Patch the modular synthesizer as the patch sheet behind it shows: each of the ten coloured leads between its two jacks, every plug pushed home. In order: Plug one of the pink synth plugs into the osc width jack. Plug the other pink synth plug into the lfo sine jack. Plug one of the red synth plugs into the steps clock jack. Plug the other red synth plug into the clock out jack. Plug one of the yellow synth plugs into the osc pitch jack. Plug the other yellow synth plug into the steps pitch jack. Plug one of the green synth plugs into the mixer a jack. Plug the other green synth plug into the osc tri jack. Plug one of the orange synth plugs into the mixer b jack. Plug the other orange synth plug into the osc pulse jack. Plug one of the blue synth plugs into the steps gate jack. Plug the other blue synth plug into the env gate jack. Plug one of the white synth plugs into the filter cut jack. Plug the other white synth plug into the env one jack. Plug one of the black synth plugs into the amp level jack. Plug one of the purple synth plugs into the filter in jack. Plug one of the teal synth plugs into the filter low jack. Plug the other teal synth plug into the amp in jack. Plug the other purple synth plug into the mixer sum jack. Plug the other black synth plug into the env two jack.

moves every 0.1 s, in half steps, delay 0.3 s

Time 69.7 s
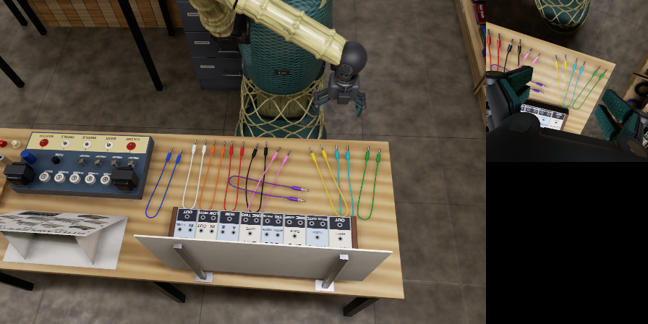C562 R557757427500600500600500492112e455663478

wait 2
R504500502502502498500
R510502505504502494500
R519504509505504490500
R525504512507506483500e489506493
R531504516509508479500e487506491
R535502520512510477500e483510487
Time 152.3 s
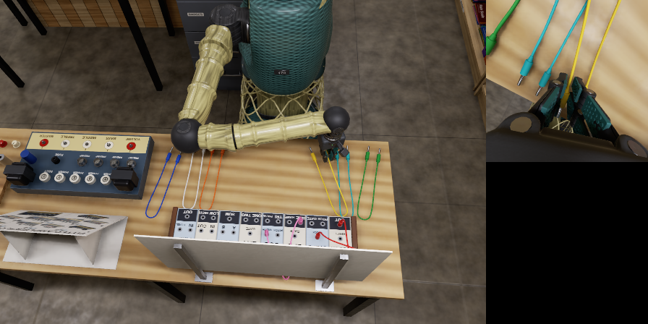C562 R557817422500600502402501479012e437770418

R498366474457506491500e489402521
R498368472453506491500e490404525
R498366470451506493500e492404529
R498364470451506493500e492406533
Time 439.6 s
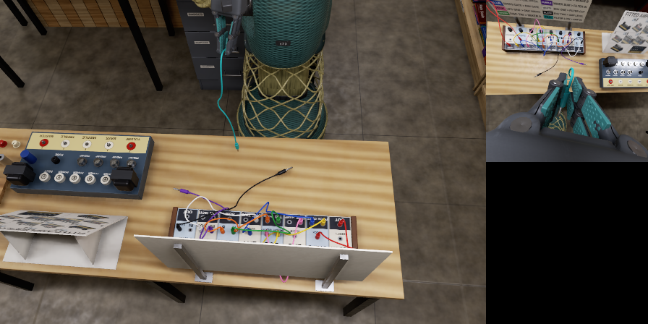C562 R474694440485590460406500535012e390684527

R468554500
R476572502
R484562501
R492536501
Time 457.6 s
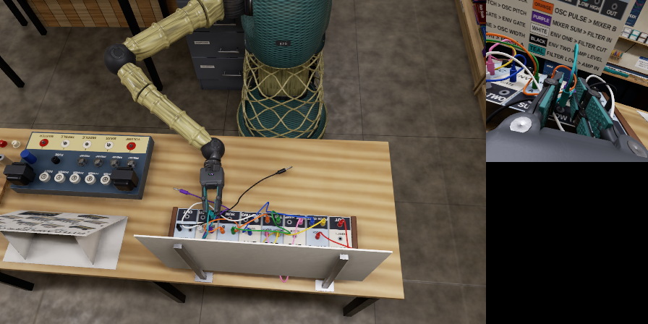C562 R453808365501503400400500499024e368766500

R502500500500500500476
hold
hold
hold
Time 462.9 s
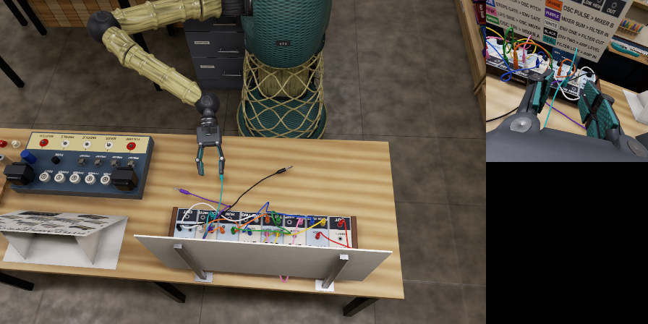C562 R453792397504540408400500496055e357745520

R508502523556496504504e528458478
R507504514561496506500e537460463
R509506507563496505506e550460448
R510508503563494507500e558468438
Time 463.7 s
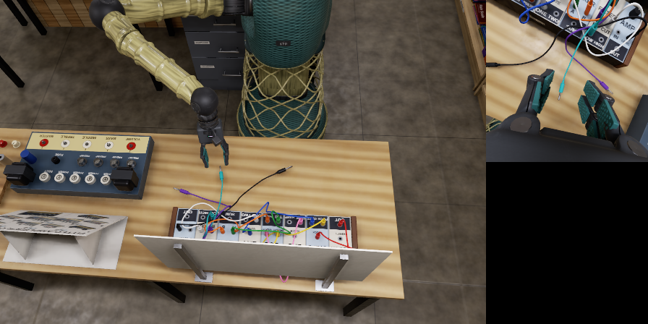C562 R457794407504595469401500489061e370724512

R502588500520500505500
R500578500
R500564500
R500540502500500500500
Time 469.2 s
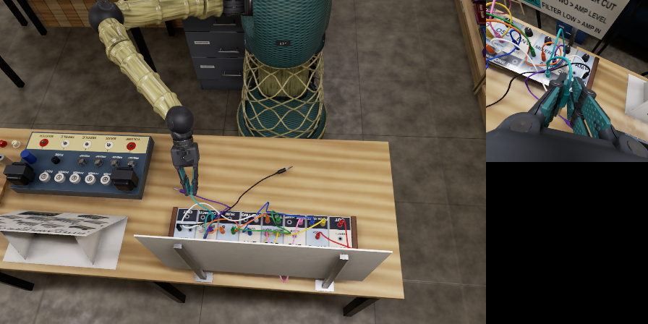C562 R437788376504573431400500494012e367729513

R498502448452504498500
R498508448454504497500
R497524458460502499500e500582474
R498540468468502500500e502576478
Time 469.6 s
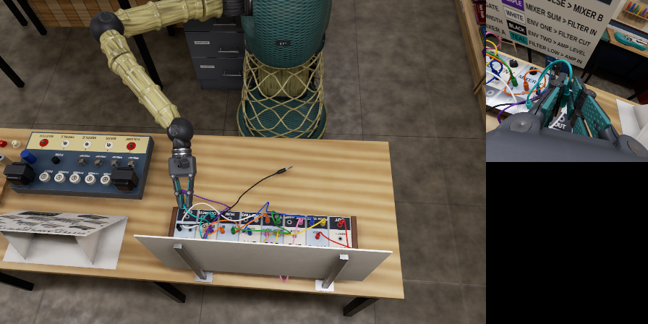C562 R434788363503543410400500497012e364740512

R503548482478502500500e503566482
R503554492e501548490
R502540498
R502524500
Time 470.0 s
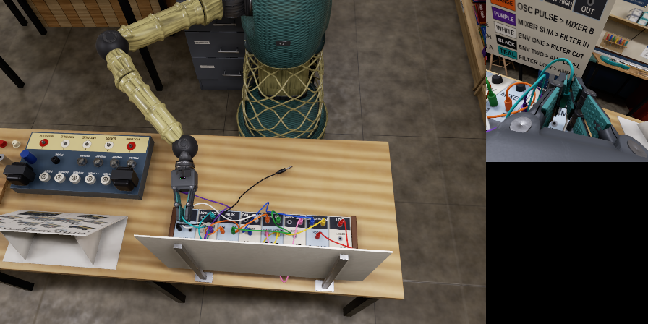C562 R433794354501518402400500499012e363756507

hold
R502504502
hold
hold
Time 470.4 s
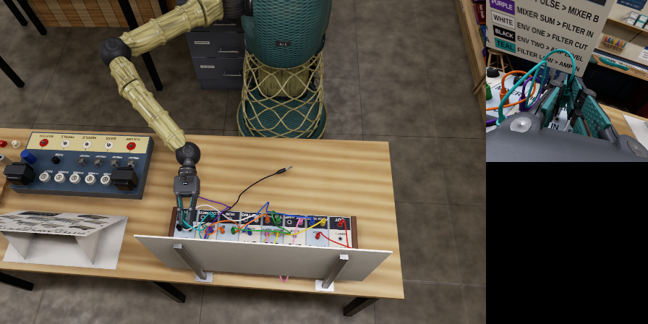C562 R433801354501516401400500499012e364763505

hold
R500502500
R500506500
R500510500
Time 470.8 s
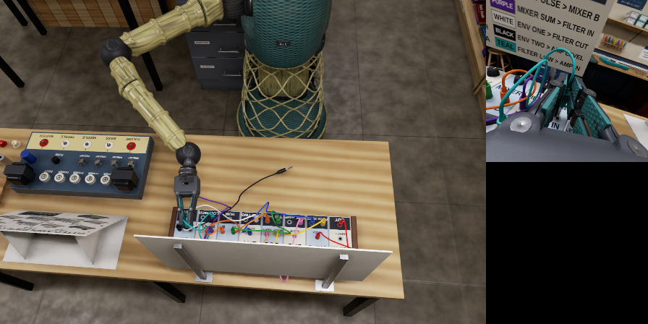C562 R433801354501516401400500499012e364763505

R500512500
R500510504
R501506512
R502502522
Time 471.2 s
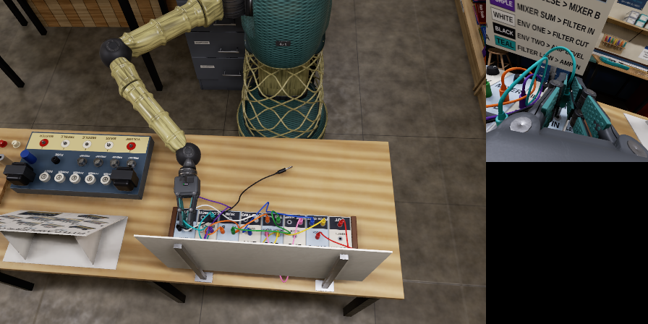C562 R433802354501516401400500499012e364764505

R502498530
R502498530
R502498522
R503498512
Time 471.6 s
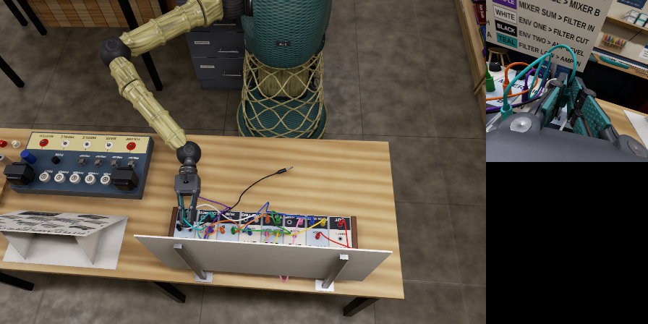C562 R433804357500516401400500500012e363765507

R502498502
R501500490
R501500480
R500500472
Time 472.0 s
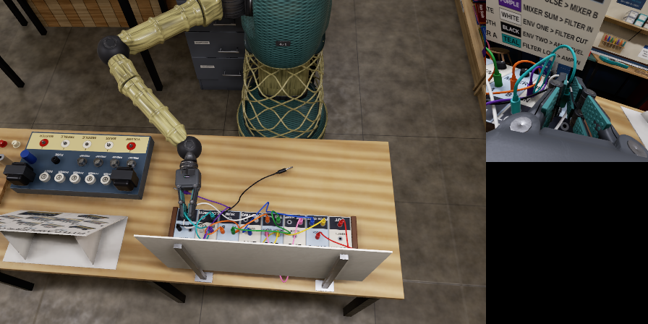C562 R433803361501516401400500499012e361765510

R500498470
R500498476
R501498488
R502498496
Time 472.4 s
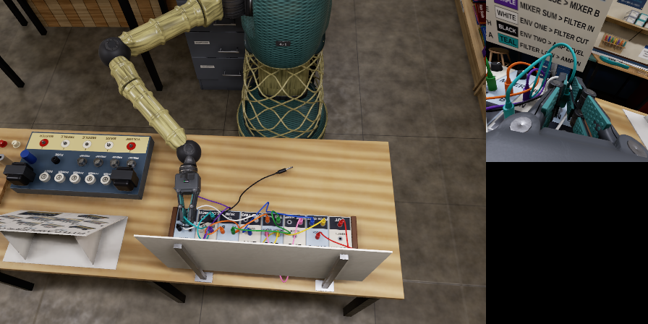C562 R433803356501516401400500499012e362765507

R502498498
hold
R502500500
hold
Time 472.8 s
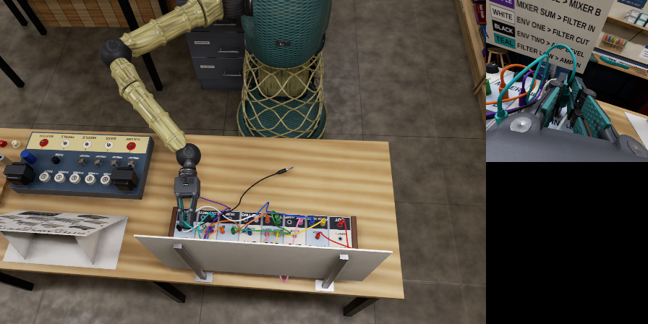C562 R433803354500516401400500500012e364765505

hold
hold
R502496500
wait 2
R502502500
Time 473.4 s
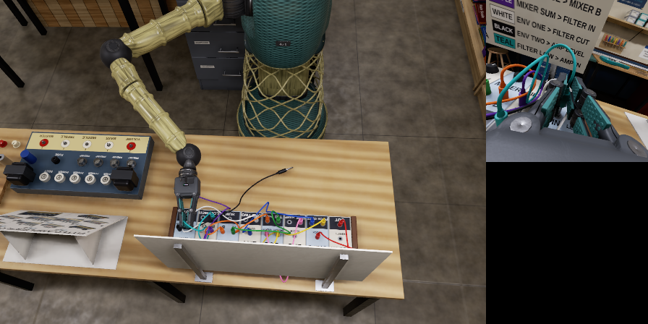C562 R433803354500516401400500500012e364765505

R500504498
R500508498
R502510500
R502510500
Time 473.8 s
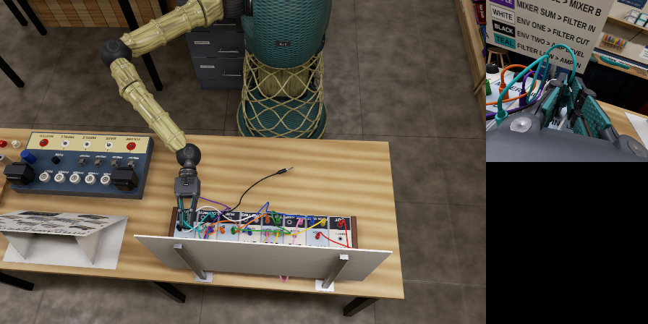C562 R433803354500516401400500500012e364764505

R502510500
R502510500
hold
R502504500
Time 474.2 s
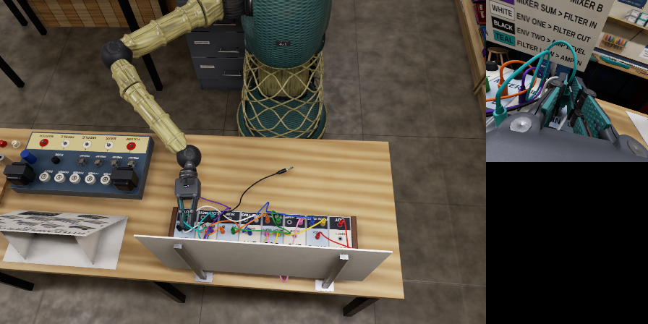C562 R433805354501516401400500499012e364766505

hold
hold
hold
hold
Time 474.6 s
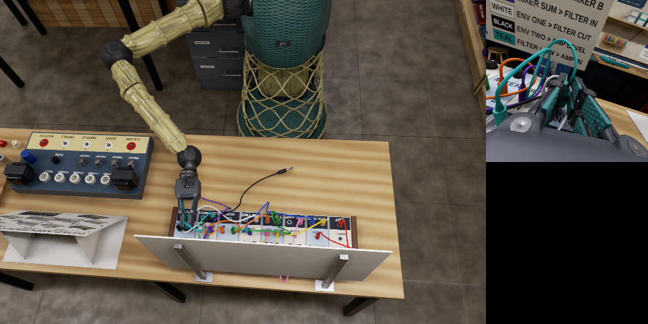C562 R433806354500516401400500500012e364766505

R502508500
R502512500
R502516500
R502518500
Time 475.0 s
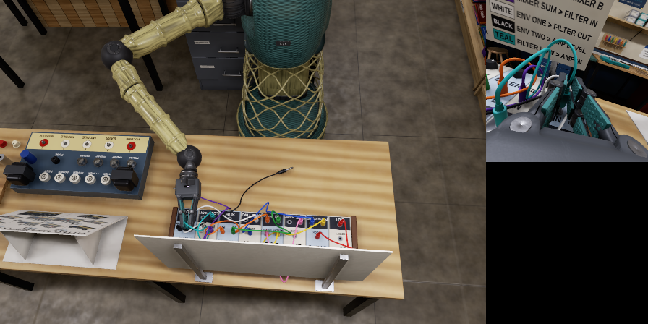C562 R433806354500515401400500500012e364767505

R502516500
R502518500
R502522498
R502524498
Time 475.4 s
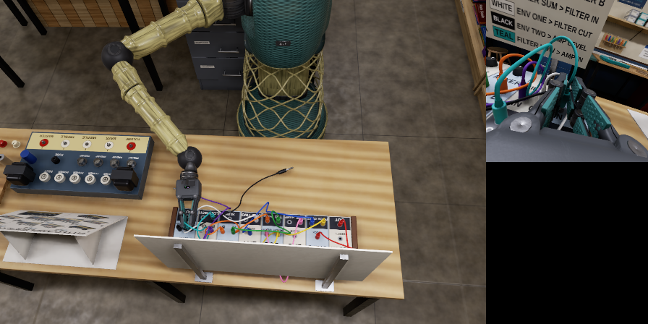C562 R433808354500515401400500500012e364768504

R502528498
R500528498
R500526498
R502524498
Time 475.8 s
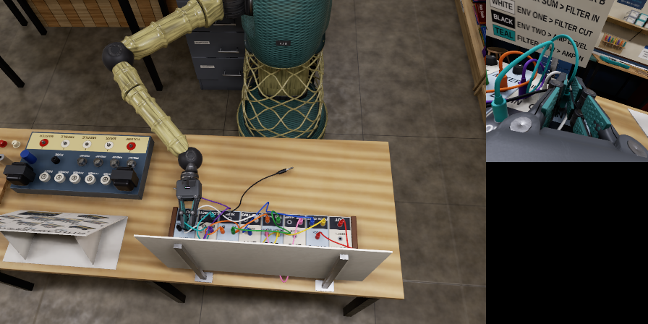C562 R433810354500515401400500500012e364769504

R502522498
hold
hold
R502512498502498500510
